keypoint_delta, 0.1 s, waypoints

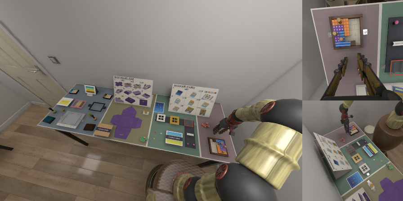R 565 838 321, 0 100 0, -98 1 21, 34. Base. Camera 926, 0 79 62, 100 0 0

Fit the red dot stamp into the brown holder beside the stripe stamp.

R485501550503501499494500503 B500500500
